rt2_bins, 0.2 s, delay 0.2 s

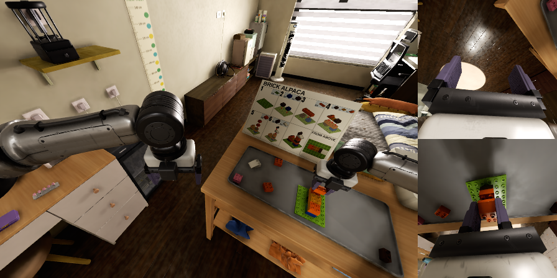R 498 -402 88, -1 0 -100, -50 -87 0, 30. L 442 78 252, 0 0 -100, 0 -100 0, 94. Base. Camera 242 0 571, 72 0 -69, 0 -100 0

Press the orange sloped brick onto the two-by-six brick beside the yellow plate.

0 128 128 127 128 128 128 204 128 128 128 128 128 128 0 128 128 128
